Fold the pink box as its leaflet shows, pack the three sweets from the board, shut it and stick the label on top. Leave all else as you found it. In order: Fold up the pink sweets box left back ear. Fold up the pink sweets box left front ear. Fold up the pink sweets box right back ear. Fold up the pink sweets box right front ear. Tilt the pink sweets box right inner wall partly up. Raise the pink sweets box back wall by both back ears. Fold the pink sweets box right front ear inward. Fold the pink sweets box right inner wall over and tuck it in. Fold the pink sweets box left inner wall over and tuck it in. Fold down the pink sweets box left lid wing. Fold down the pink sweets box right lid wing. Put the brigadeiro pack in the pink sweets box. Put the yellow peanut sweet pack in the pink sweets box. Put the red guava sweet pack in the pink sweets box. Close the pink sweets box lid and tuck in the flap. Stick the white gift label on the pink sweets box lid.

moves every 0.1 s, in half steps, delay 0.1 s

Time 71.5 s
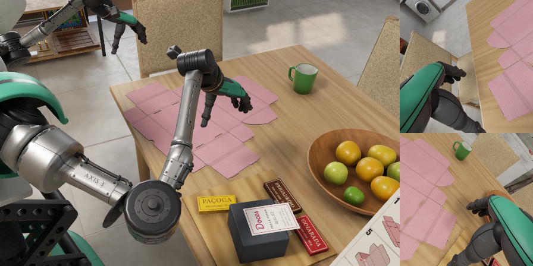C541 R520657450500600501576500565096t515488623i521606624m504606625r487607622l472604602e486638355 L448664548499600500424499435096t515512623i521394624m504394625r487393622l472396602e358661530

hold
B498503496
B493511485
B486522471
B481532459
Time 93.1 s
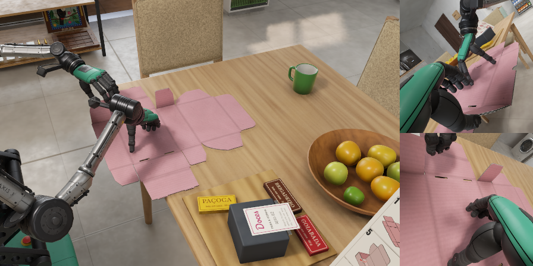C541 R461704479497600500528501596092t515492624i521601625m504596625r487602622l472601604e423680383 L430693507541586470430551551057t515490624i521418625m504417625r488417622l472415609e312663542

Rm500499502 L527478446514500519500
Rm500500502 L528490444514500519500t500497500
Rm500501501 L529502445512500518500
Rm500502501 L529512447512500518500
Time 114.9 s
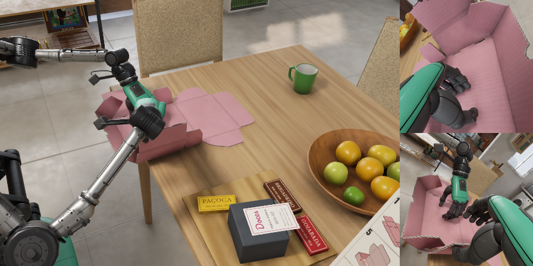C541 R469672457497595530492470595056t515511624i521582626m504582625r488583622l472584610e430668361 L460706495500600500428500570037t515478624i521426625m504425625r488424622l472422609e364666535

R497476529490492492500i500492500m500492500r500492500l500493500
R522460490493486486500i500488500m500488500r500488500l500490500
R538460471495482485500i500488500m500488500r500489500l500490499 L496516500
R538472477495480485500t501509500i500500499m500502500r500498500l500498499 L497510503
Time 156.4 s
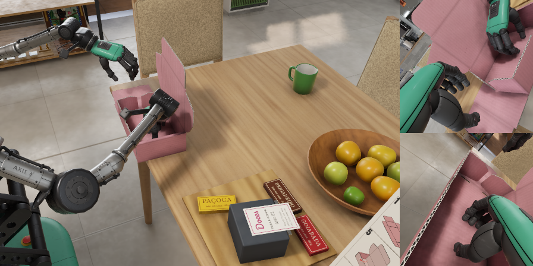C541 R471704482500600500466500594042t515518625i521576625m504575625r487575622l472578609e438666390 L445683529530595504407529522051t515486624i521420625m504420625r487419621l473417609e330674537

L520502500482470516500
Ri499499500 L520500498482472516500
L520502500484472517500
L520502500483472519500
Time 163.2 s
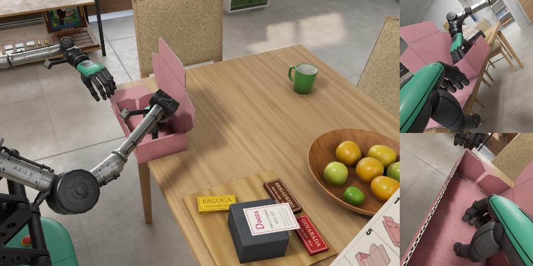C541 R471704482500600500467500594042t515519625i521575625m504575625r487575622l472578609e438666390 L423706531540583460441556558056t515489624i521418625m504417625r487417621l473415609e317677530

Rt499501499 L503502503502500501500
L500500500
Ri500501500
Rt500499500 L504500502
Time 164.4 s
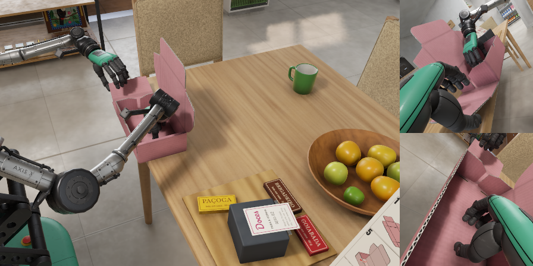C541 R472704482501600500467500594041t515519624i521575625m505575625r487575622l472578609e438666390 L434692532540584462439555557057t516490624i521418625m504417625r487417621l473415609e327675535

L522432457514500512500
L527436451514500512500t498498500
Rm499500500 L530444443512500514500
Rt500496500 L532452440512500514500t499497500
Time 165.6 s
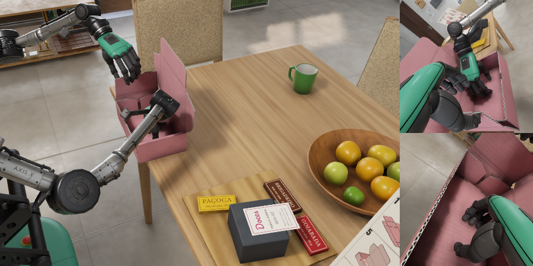C541 R472704482500600501467499594041t515519624i521575625m504575625r487575622l472578609e438666390 L447668510528595485438530573051t515489624i521423625m504423625r487423621l473423609e346665544

L488494586505522472500i500505500
L488508595500524474500t500491500m500501500
L490520602497526475500t501488499i500504499m500501499
L491530605495528476500t500497500i500501500m500501500
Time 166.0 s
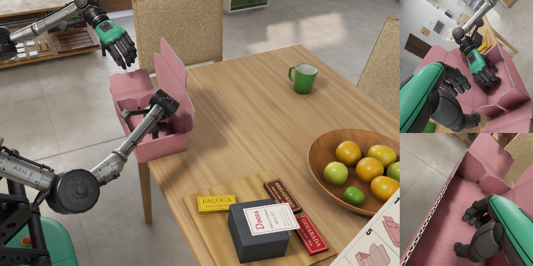C541 R472704482500600501467500594041t515519624i521575626m504575625r487575622l472578609e438666390 L445668529544588480458539582040t515482624i521428625m504427625r487427622l473425609e341665545

Rt501495500 L489538599490526478500t500496500i500499500
L486544592484524482500t500491499i500504500m500502500
Ri500504500 L484554580480522485500t500499500i500499500m500500501
L485564567477522488500t500500501m500499500
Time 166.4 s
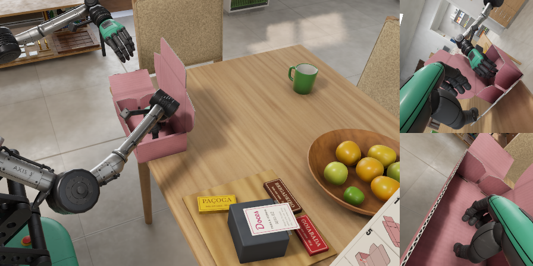C541 R472704482500600501467499594042t515517624i521575626m504575625r487575622l472578609e438666390 L442675545551579466477551583031t515476624i521430625m504429625r487427622l473425609e344665544

Rt501496501 L491580542480518491500t500503501m500499500
L498590514485512494500
L503570499
Rt501497501
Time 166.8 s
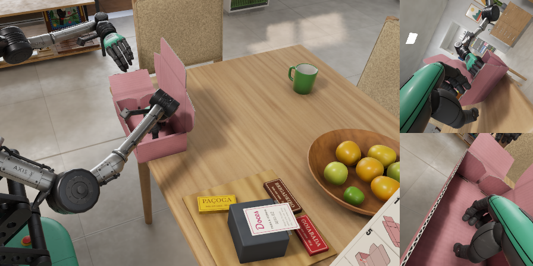C541 R472704482501600500467500594043t515518624i521576625m504575625r487575622l472578609e438666390 L440691552552569450490563577036t515479625i521428625m504428625r487427622l473425609e356664542

L503506499
hold
L503502499
L516494483506498502500
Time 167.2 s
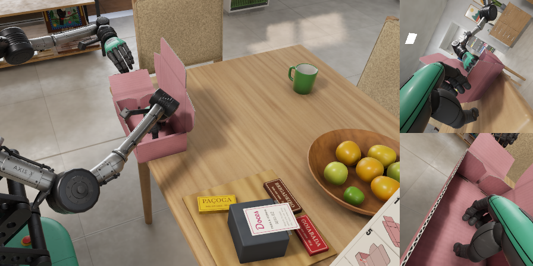C541 R472704482501600500467500594042t515518625i521576625m504575625r487575622l472578609e439666390 L440692552551570450489563577036t515479625i521428625m504428625r487427622l473425609e356664541

Ri500502501 L531482461511498505500t500502500i500499500m500499500r500499500l500499500
Rt501497500 L537462444516496509500t500507500i500493500m500493500r500493500l500493500e477512499
L532446435520492510500t500511499i500489500m500488500r500489500l500491500e468508504
L531446426523490512500i500491500m500487500
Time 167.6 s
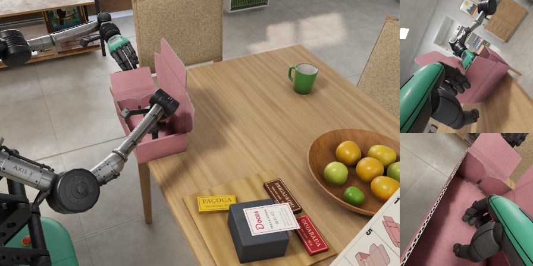C541 R471704482501600500467500594043t515517625i521575626m504575625r487575622l472578609e438666390 L446685543549577460484554583048t515485625i521421625m504422625r487421622l473419610e352666541

L533452421526490511500t500505500m500490500l500495500
Ri501503500 L534464419526490511500m501494500
Rt501499500 L534474419524490510500
L532488424518492508500m500499500
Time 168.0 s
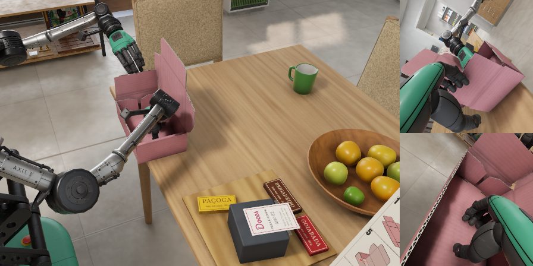C541 R472704482500600501467500594043t515517624i521576625m504575625r487575622l472578609e438666390 L453678527544587478474536590060t515490624i521417625m504413625r487416621l473414610e351666541

L531502431515494506500m500500501
L527522442m500501501
Rt500499500 L523538451m500501501
L518548462500500500500m500503500
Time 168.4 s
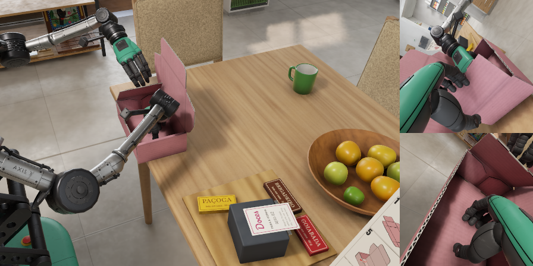C541 R472704482501600500467500594043t515517624i521576625m504575625r487575622l472578609e438666390 L458681515542589485470529591058t515490624i521419625m504414626r487416621l473414610e355667539

Rt500500501i500502501 L514552471t500499500i500499501m500501500r500501500
Rt500500501 L510552482501498503500t500498500i500500501l500501500
L505552493502498505500i500502500m500502500r500502500
Rt500500499 L502546501504498506500t500496500i500503500m500505500r500504500l500503500
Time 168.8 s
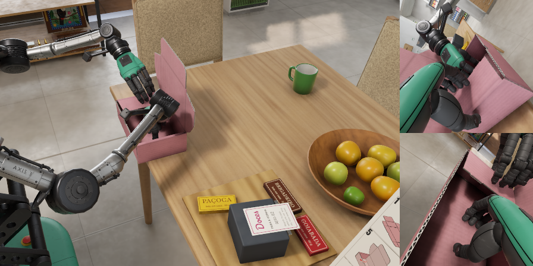C541 R472704482501600500467500594043t515518625i521576626m504575625r487575622l472578609e438666390 L460691511541590486469528591056t515488625i521419626m504415626r487417622l473415610e355670535

L501536503506498507500t500495500i500504500m500507500r500506500l500505500
L498526504508496508500i501500500m500510500l500510500
Rt500501500 L498520504508496508500t500496500m500506500r500505500
L498516506510496508500t500496500m500506500r500505500l500503499
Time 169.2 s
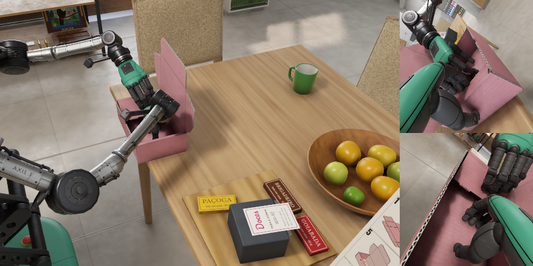C541 R472704482500600501467499594043t515517624i521575626m504575625r487575622l472578609e438666390 L459697511537593491466523591046t515484625i521420626m504424626r487423622l473424610e355671535

L500512506510496508500t500496500m500500499r500505500l500503500
L500512506510496506500t500496500r500505500l499504500
Ri501501500 L498512504510498506500t500496500r500504500
L499514502511498509500t500495500l500502500
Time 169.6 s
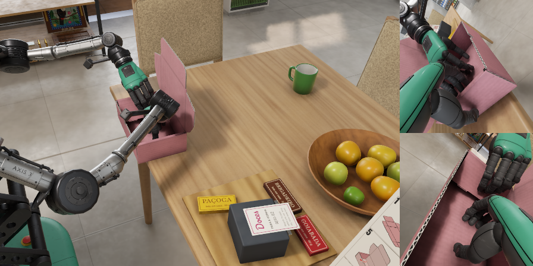C541 R472704482500600501467499594043t515518624i521576626m504575625r487575622l472578609e438666390 L458699512532595498463515592042t516479625i521419626m504423625r487429622l472428609e356670536

Rt500501501 L501514503511496509500t500495499i499503500r500497500l500497500
Ri500501500 L502516501510496508500t500495499i499504500m500502500r500497500l500496500
L504518502510496508500t500495499i500505500m500503500r501500500l500498500
L504520502509496510500i500505499m500503500r500501500l500501500
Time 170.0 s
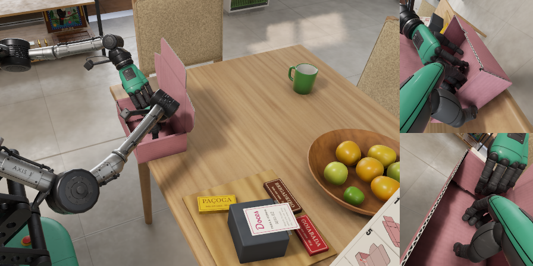C541 R472704482501600500467500594042t515518625i521576625m504575625r487575622l472578609e438666390 L458702513527596505460506592034t516473624i521422626m504425625r487427622l472425609e357669536

Rt500501500 L504520500510496508500t500497499m500503500l500502500
L503512499507498505500t500496499i500503500m500503500r500501500l500502500
Ri501500500 L502506501t500495499i500503500m500503500l500502500
L500502504t501493499r500501500
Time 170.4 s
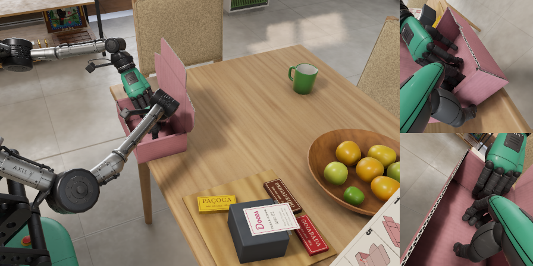C541 R472704482501600500467500594042t515518625i521576625m504575625r487575622l472578609e438666390 L458704513523597510459500591030t515471623i521426625m504427625r488429622l472428609e359669536

L500502506496502500500t501492499i500503500m500503500r500501500
L500500506494502500500t501491498i500504499m500504499r500501500l500501500
Ri500499500 L500498506494502498500t501491498i500506499m500506499r500502500l500502500
L499498508494502498500t501491498i500507499m500507499
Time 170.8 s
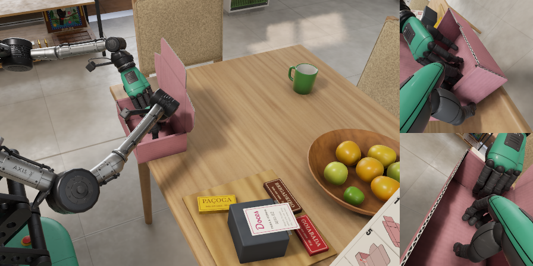C541 R472704482501600500467500594042t515518625i522576625m504575625r487575622l472578609e438666390 L458704514523597507460503591025t516468623i521427625m504428625r488429622l472429609e359669536

L499496508494500498500t501490497i500507499m500507498l500502500
Ri499499500 L499494508494500498500t501490497i500508499m500508498r500503499l500502500
L498494510495500496500t501489496i500509498m500509497
Ri499498500 L498494510495502496500t501488496i500510498
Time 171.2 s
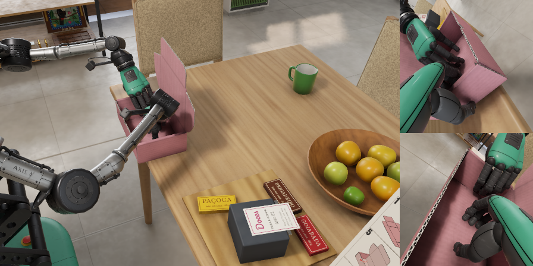C541 R471704482500600500467500594041t515520624i521577625m504575625r487575622l472578609e438666390 L458704515525597503461507592022t516466623i521428625m504429626r487431621l473431609e357669536

L499494508494502498500t501487496i499511498m501509497l500501500
Ri500497500 L501494507494500498500t501486495
Rt500498499 L501494507t500485495i499512498m500510497
Rt500497499i500496500 L500494504496500498500t501484494i500512497m500511497r500503499l500501500
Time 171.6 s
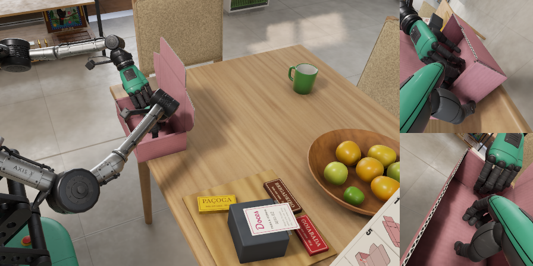C541 R471704482500600500467500594040t515521624i521577625m504575625r487575622l472578609e438666390 L457704515526597500462511592021t516465623i521429625m504430625r487431621l473432609e357669536

Rt500497500 Lt501482494i500513497
Lt501481493i500514496m501511496l500501500
Rt500498501i501496500 L501494503t501480492m500511496l500501500
Rt500498501 Lt501480492i499513497m500511496r500503500l500502500
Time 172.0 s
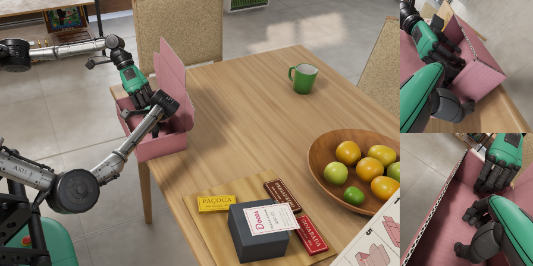C541 R471704482500600501467499594042t515519624i521576625m504575625r487575622l472578609e438666390 L457704516526596499462512592015t517463623i521432625m504433625r487433621l473433610e356669536

Ri501496500 Lt501480491i499512497
L504490495503500499500t500489496i499506498m500505498r500501500l500501500
L507482488506498500500t500501500i500498500m500499500r500499500l500499500
L510480482507498503500t500502500i501497500m500497500r500497500l500498500
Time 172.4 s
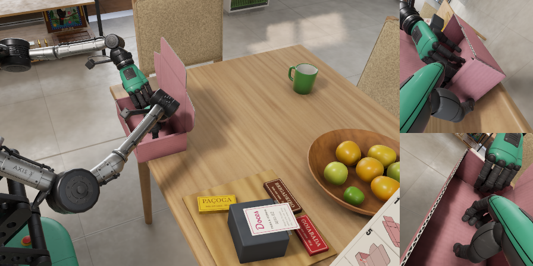C541 R472704482500600501467499594042t515517625i521573625m504575625r487575622l472578609e438666390 L458703516527596501461510592011t516462623i521435624m504436624r487434621l473435609e357669536

L507490483508496506500t500502500i501496501r500498500l500497500
Ri500501500 L505508487510496506500t500498499i500499500m500499500r500500499
Rt500501500 L503520493511498505500i500501500r500502500
Ri500502500 L502524496507500503500t499502501i499503501m500504501r500503501l500505500
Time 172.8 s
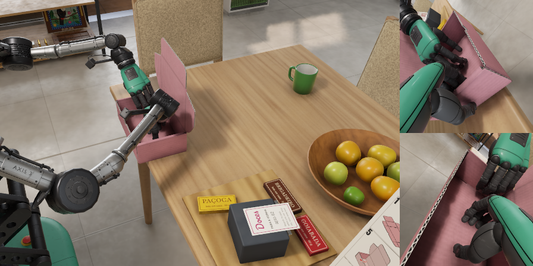C541 R472704482501600500467500594042t515516624i521572625m504575625r487575622l472578609e438666390 L459702514523597508459502591020t516468623i521433624m504433624r487433620l473432609e359668536

Rt501502500i500503500 L500518500501500503500t499503501i500508501m500508501r500508501
Ri500503501 L498508504497500501500i500506501m500504501r500503501l500506500
L498500506494500498500i500506500m500505500r500505500
Rt501502500i499503501 L497498507494502498500t500492498i500503499m500502499
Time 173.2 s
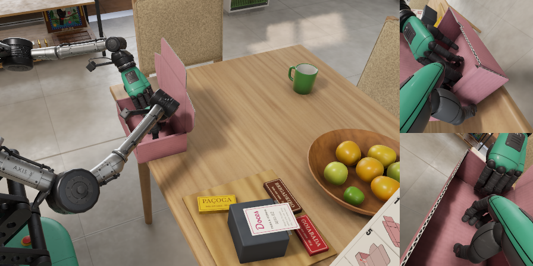C541 R472704482501600500467500594042t515517624i521573625m504575625r487575622l472578609e438666390 L458704514523597507459503591016t515471624i521440626m504439626r487439622l473438610e358669536

Ri499504501 L497498507494502498500t502480494i499509497m500505498
L499498508494502498500t503470488i499514494m501507496r500504500l500504500
Rt501502500 L499496508494502498500t503473488i499516493m501509496r501505498
Ri500505500 L497494507494502498500t503473488i499516493m500508496l500504500
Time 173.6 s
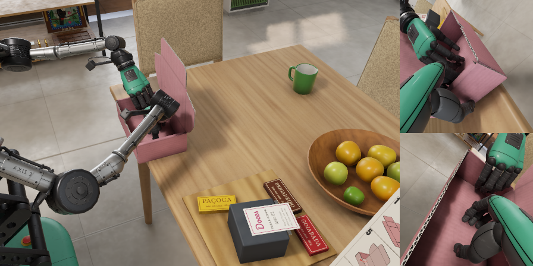C541 R472704482500600501466500594042t514517624i521573625m504575625r487575622l472578609e438666390 L458704515525597503461507592004t516462622i521443624m505442624r487442622l473441610e357669536

L498494506494500498500m500508497r501505498l500503499
Rt502502500i500505500 L499496508493500497500t503474488i499516493r500504499l501503499
L499496508493500497500l501504499
Rt502500501 L500496506494500498500m500508496l501503499
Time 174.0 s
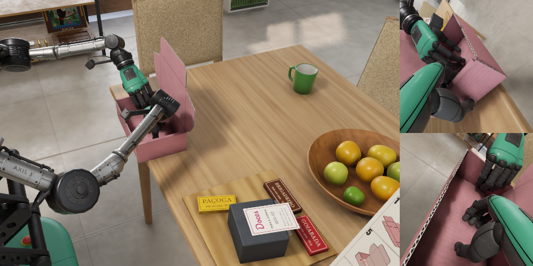C541 R472704482500600501466499594040t514521624i521577625m504575625r487575622l472578609e438666390 L457704516527596499462512592003t515461623i519443624m504442625r487442622l472441610e356669536

Rt502499501 L498496504496500498500
Rt502498501i499501501
Rt502497501
Rt502496501i499500501 Lr501505498
L500494500503498499500t501485494i501509497m501505498r500503499l501502499
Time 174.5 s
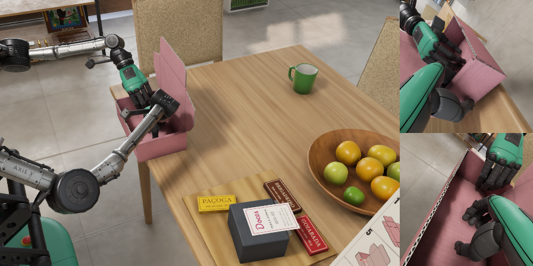C541 R472704482500600501466499594040t514521624i521577626m504575625r487575622l472578609e438666390 L457704516527596497463513592003t515461623i519443624m503442625r487442622l472441610e356669536

Rt503495500 L500488496510496498500t500499500i500501500m500501500r500501500l500501500
L499484491516494498500t500501500i500499500m500499500r500499500l500499500
Rt503495500i500501500 L501484492519494497500t500501500i499499500m500498500r500498500l500498500
L503492493518494494500t500500499i499498500m500497500r500497500l500497500
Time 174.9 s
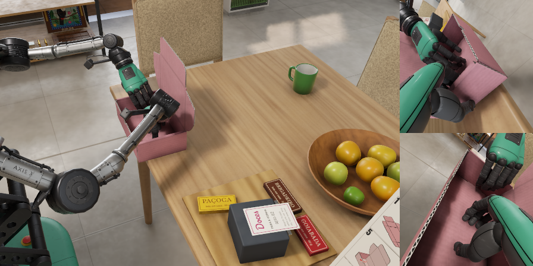C541 R471704482500600501466499594042t516519624i521576626m504575625r487575622l472578609e438666390 L457702516528596506461506592008t515465624i520442625m503441625r487441622l472440610e355669537

L506500492517496485500t500501499i500497500m500497500r500497500l500496500
Ri500500499 L508504492516498477500t500508500i500491500m500492500r500491500l501492500e469506507
Rt501497500i499500500 L514502497516500468500t499513500i501488500m500489500r500491500l500491500
Ri500499500 L519504501515500465500t499514500r500490500l500491500
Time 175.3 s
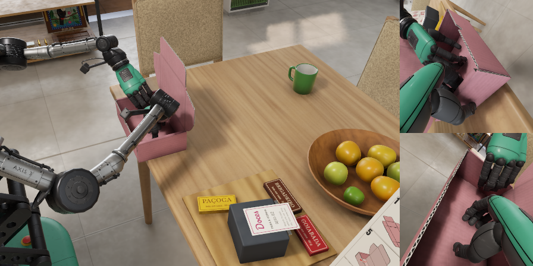C541 R471704482500600501466500594042t516518624i521576625m504575625r487575622l472578609e438666390 L458701515539590518458500591020t516471623i519435625m504435625r487434622l473434610e350670538

L520506504515500465500t500507500i501495500l499493500
Rt501497501 L518504503517500466500t500501500
Rt500497501 L516504502517500466500t500498501
L513508501512500470500i501499501
